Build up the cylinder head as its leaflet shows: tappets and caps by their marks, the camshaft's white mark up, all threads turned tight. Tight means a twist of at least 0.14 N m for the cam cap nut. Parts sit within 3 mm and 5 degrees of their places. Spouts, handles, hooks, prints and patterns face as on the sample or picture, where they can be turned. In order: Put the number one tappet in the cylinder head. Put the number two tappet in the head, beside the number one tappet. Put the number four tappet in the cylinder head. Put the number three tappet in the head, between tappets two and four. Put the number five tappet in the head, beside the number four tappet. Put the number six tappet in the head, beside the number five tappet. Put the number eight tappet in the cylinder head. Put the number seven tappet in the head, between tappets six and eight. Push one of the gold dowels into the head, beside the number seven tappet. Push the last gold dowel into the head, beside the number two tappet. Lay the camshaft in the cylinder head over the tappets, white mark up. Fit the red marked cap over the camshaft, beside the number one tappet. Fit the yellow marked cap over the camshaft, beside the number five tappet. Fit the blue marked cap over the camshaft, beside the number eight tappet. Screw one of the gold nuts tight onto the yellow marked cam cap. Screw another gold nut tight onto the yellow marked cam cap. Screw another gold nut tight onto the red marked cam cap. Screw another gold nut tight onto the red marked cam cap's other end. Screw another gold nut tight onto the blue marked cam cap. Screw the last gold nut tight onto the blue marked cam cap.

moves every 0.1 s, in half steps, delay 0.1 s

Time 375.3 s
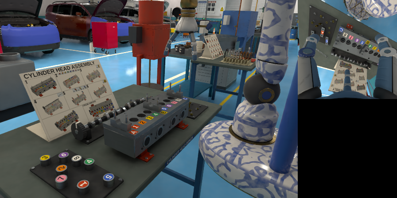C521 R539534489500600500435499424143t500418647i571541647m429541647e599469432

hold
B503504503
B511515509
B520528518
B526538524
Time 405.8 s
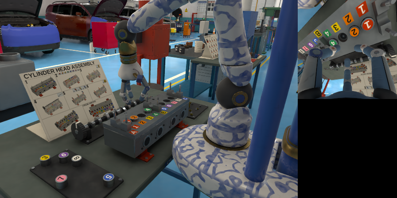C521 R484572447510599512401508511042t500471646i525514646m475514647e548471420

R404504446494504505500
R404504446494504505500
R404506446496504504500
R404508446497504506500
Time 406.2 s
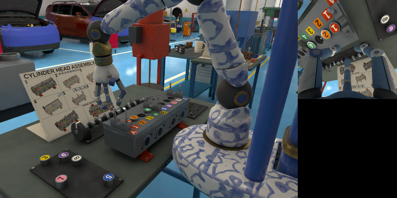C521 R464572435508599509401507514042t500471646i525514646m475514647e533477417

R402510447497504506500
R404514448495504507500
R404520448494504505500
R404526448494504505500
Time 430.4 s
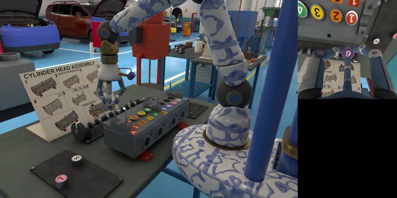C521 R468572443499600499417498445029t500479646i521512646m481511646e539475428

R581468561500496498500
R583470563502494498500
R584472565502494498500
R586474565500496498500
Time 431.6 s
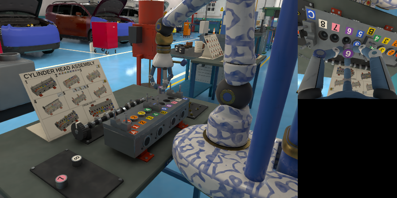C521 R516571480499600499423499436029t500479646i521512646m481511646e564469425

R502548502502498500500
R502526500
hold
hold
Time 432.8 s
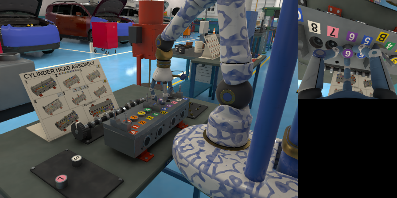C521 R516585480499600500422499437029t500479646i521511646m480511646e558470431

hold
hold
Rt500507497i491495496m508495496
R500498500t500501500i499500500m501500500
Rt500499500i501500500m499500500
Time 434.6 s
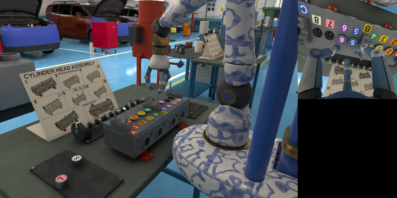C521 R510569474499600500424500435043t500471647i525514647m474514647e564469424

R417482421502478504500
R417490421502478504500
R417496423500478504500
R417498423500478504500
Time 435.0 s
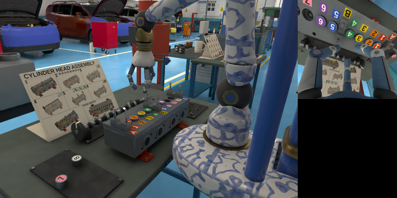C521 R493564458497600502435500424043t500471647i525514647m474514647e562469423

R415502421503478506500
R415506421503478506500
R417508421502478504500
R417512423502478504500
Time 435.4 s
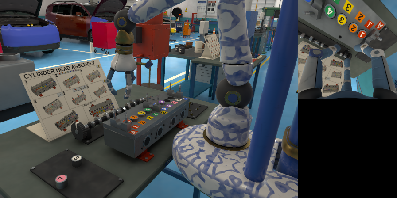C521 R475564441494600504448500414043t500471647i525514647m474514647e553470424

R417518423503478506500
R419526424505478506500
R421534426504478504500
R426548430504478504500e426534482
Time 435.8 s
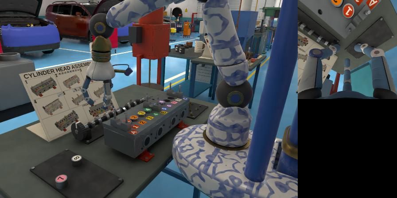C521 R458568424492599505463502407043t500471647i525514647m474514647e539475424

R433564437502478504500
R446582450504478504500
R462596466504478504500
R478600480505480506500
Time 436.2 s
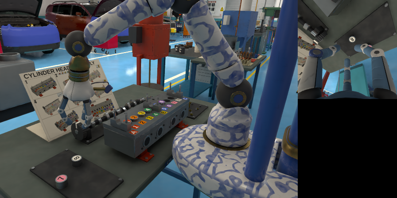C521 R444581411490599507478505403043t500471647i525514647m474514647e523483420

R491596493504482504500
R500578502502486504500
R502560502502490502500
R502536502500494502500
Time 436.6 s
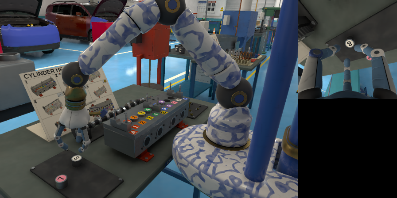C521 R441601408487599508491507401043t500471647i525514647m474514647e513490419

hold
hold
hold
R498514500
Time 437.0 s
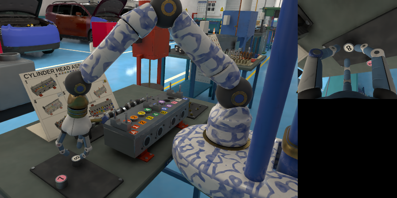C521 R441605408486599508493507400043t500471647i525514647m474514647e512492419

R498528500502502500500
R500532498
R500526500500502500500t500503500i498499500m503499500
R500516500t500505500i493496500m508496500
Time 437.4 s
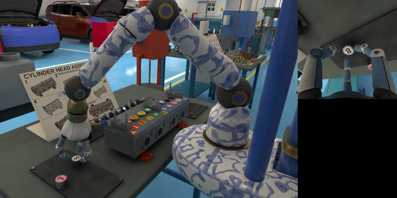C521 R441610408486599509492508401043t500471647i525514647m474514647e509494417

R500508500t500505500i491495500m505498500
Rt500505500i496498500m505497500
Rt500501500m502499500
Rt500506497i493496496m509495496
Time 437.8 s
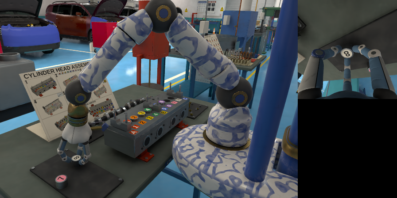C521 R441612408486599509492508401033t500476647i521512647m479512647e508495417

Rt500511495i486492493m515492492
R500496500m514492493
R500472500
R500444500500502500500t500509496
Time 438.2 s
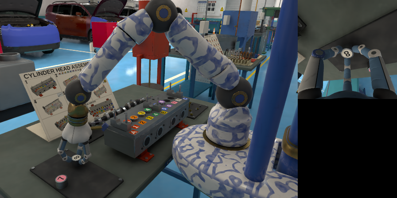C521 R441612408486599509492508401030t500477646i520511646m480511646e509495417

R502418502498512500500
R502402504498522498500
R509396511498528498500t500511496i485493493m514492493
R520398520498530498500t500512495i483492492m516491492
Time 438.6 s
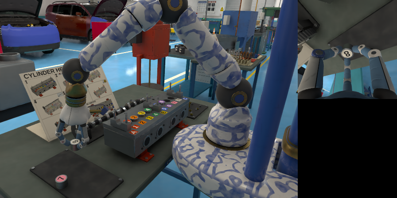C521 R441594409487599509481507402030t500477646i520511646m480511646e515489418

R534408534498532498500t500513495i482491491m518490491
R545418547498532496500
R557432558498532496500
R564444565498530498500
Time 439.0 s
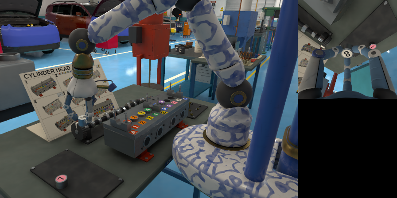C521 R449575416491599510460505409030t500477646i520511646m480512646e527480420

R570456571500530498500
R572466572500532498500
R575476576500532496500
R575482576500530496500
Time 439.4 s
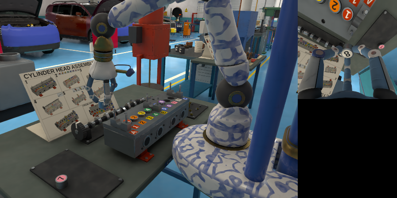C521 R463566431493599511440504420030t500477646i520511646m480512646e542473422

R575488578500530498500
R577492576500532498500
R577494576500532498500
R575494576502530498500
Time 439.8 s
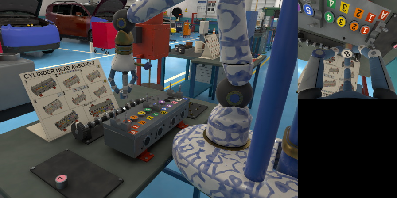C521 R479564447497599511424505435030t500477646i520511646m480512646e554470423

R577494578502530498500
R577494578502532496500
R575494576502532496500
R575496576502530498500
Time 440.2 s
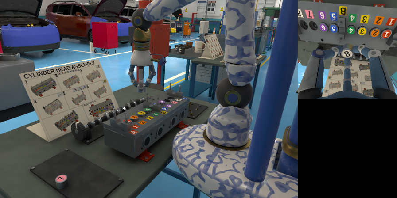C521 R496562464501599512411506454030t500477646i520511646m480512646e562469422

R577500576502530498500
R575502576504530498500
R573508574504530498500
R575514574504530500500
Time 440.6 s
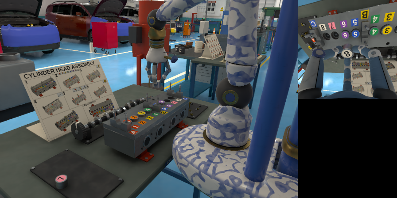C521 R512562480504599512403507475030t500477646i520511646m480512646e566468423

R572524572504530500500
R566534567504530498500
R548552549504528498500
R527562529504522500500
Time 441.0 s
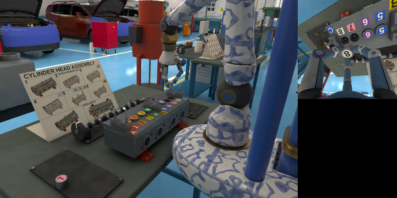C521 R527569495507599513400508497030t500477646i520511646m480512646e564469426

R511558513504516500500
R502546504504512500500
R500526500
hold
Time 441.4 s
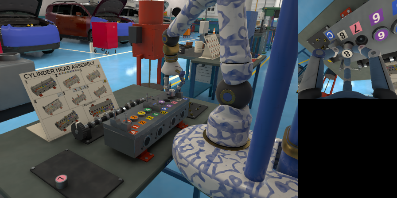C521 R529580498509599514401508509030t500477646i520511646m480512646e559470432

R500500500500500500500t500511496i484493493m515491493
Rt500508497i486494494m513492494
hold
R498504500500498500500
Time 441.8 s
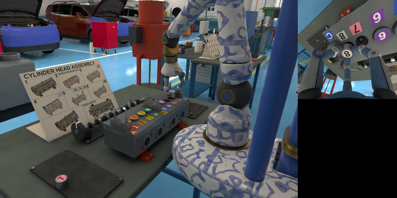C521 R529581498509599514401508509030t500477646i519511646m480511646e558470432

R498508500500496500500i487494494m513493494
R500516500
R500520500
R500514500
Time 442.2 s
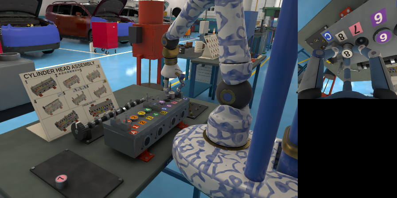C521 R529583498509599514401508507030t500477646i519511646m480511646e557471433

hold
hold
R500500500
Rt500507498i490495496m510495496
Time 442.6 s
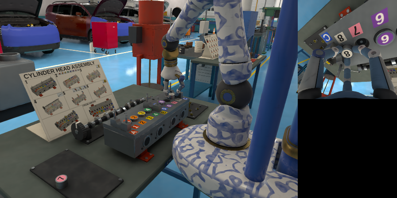C521 R529584498509599514401508507030t500477646i519511646m480511646e556471434

R500500498t500502499i496498499m504498499
R498498498t500499500i501500500m499500500
R498498498t500499500i501501500m499501500
Rt500498500i502501500m499501500
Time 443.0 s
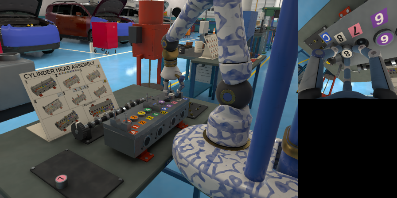C521 R529584498509599514401508507033t500475647i521512647m478512647e556471434

Rt500498500i502501500m498501500
Rt500496500i503502500m497502500
Ri503502500
hold
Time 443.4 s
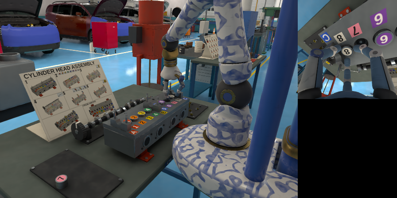C521 R529584498509599514401508507039t500472647i523513647m476514647e556471434

R500494500i502501500
R500472496500498500500
R495446491498494500500
R483432478498490498500
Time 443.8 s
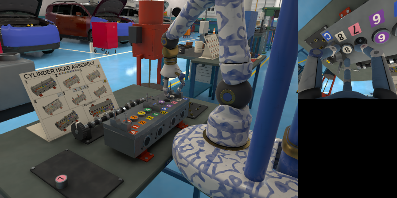C521 R528580497509599514401508506043t500471647i525515647m475514647e557471433

R470432463496488498500
R451452443496486498500
R440474426496486500500
R432488417496486500500
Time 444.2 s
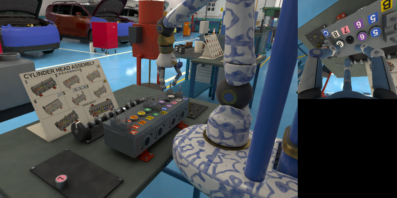C521 R521568487508599513400509497043t500471647i526515647m475514647e564469426

R430490415494484501500
R430494415494484501500
R428496415494484501500
R430498415496486500500
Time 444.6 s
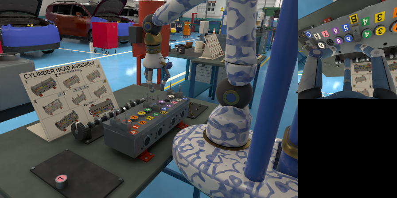C521 R506566469507599511401509485043t500471647i526515647m475514647e564469423

R430500415496486500500
R430500415494484501500
R428500415494484501500
R428500415494484503500
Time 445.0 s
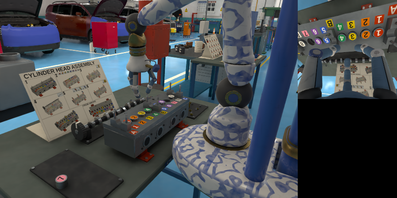C521 R491566451506599509404509474043t500471647i526515647m475514647e559469422

R430500415494486503500
R430500415496486502500
R430500415496484500500
R430500415494484501500
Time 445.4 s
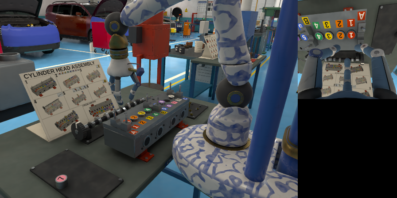C521 R476566432505600507407507464043t500471647i526515647m475514647e550471422

R430500415494486503500e444520484
R430502417496486502500
R430506415496484502500
R430512417496484502500
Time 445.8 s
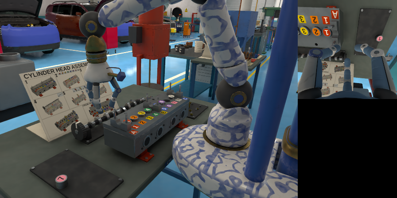C521 R461566414504600505412506453043t500471647i526515647m475514647e537475420

R432516417496484502500
R433526419496484502500
R435536423496486504500
R440552428496486504500
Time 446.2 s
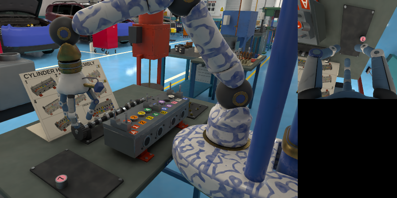C521 R447571396504600503418505443043t500471647i526515647m475514647e523483415

R447568435496484502500
R461584454496484502500
R475596471496486504500
R487594487496486504500
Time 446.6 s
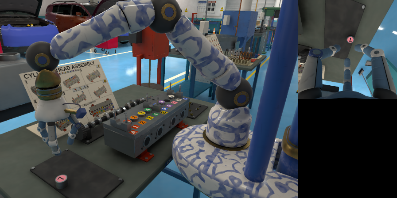C521 R437586384502600501424503435043t500471647i526515647m475515647e510495409

R496586496496488502500
R500568502496492502500
R500550502498494502500
R500528502
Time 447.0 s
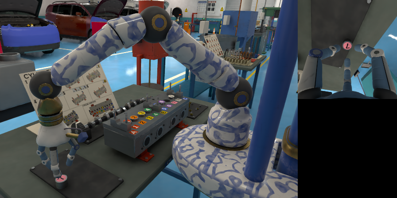C521 R437603383501600499430500429043t500471647i526515647m475515647e504502409

hold
hold
hold
R502514502
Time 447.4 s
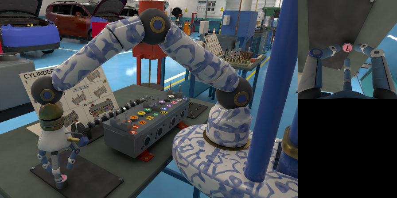C521 R436605383501600500430500428043t500471647i526515647m475515647e503503409

R502528502
R502532500
R502526500t500503500i497498500m503498500
R500516500t500505500i495497500m505497500
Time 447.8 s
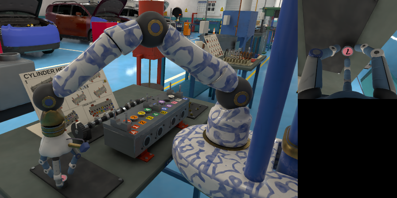C521 R437611383501600500430500428043t500471647i526515647m475514647e502505409

R500508500t500505500m505497500
Rt500505500i495497500m505497500
Rt500505500i495497500m501499500
Rt500503499i496498498m505497498
Rt500508496i489494494m512493494
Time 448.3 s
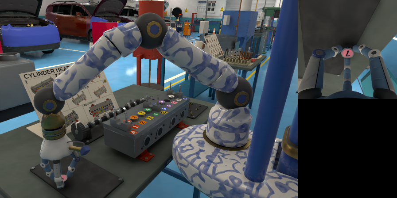C521 R437612383500600500430500428032t500477647i521512648m479512648e501506409

R500496500t500512494i484491491m518490491
R500472500
R500442500
R500416502500502500500i484491492
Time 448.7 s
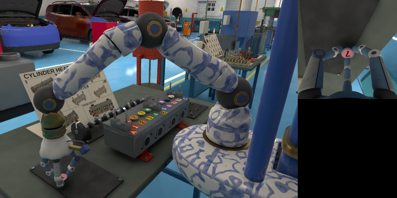C521 R437610383501600500430500428030t500478646i520511646m480511647e502505409

R502400504500506500500t500512495i483490492m518491491
R507396509500508500500t500513494i483490491m519490490
R516396518500510500500
R528404533500508500500
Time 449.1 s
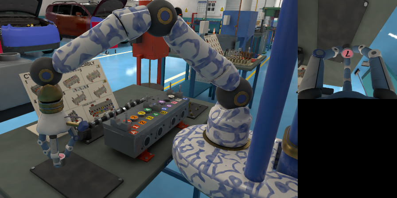C521 R437590384500600499428500431030t500478646i520511646m480511647e508496410

R539410546500508498500
R549426559500508498500
R556440568500508498500
R561454576500508498500
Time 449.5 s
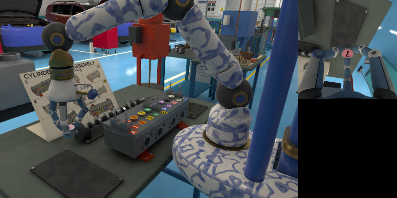C521 R445572393500600499424499435029t500478646i520511646m481511646e520485415

R565464579500510500500
R568474583502510500500
R570482585502508498500
R568490585500508498500
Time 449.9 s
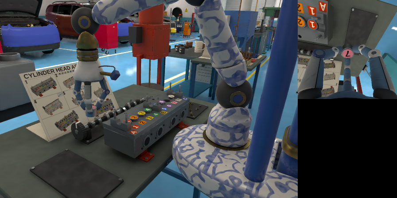C521 R458563410499600499419499441029t500478646i520511646m481511646e536476420

R568494585500508498500
R570496583502508498500
R570496585502508498500
R570496585500508498500
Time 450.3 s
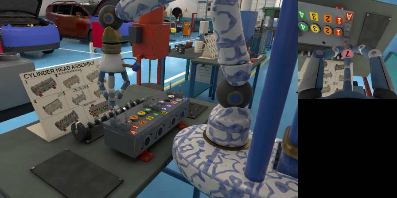C521 R473562427499600499416499446029t500478646i520511646m481511646e550471422

R570498585500508498500
R570498585502508498500
R570496585502510498500
R570498585502510498500
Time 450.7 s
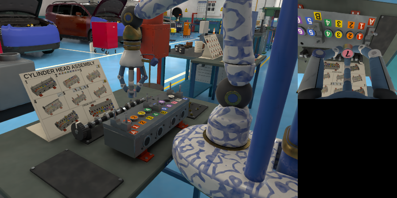C521 R487561445499600499413499451029t500478646i520511646m481511646e561469422

R570500585502508498500
R570502585500508498500
R570504585500508500500
R568510583502508500500
